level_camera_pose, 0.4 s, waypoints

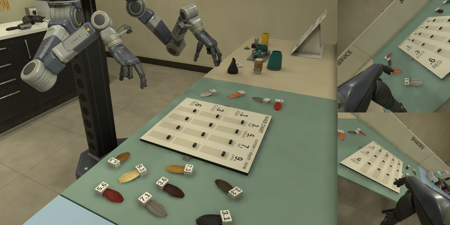R -145 362 921, 0 100 0, 79 0 -61, 96, tips 15 -12 123, 23 106 124, 6 106 125, -10 40 66, -22 39 60. L 171 372 1186, 0 100 0, -79 0 61, 96, tips 15 12 123, 23 -106 124, 6 -106 125, -10 -40 66, -21 -39 59. Base. Camera 524, -1 48 88, 100 2 0
R464591480500600500579500439096t500500500i500500500m500500500r500500500l500500500 L543593547500600500421500561096t500500500i500500500m500500500r500500500l500500500 B500500500

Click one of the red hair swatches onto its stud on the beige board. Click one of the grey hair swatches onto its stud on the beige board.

Ri499500500m499500500 Li499500500 B602505508
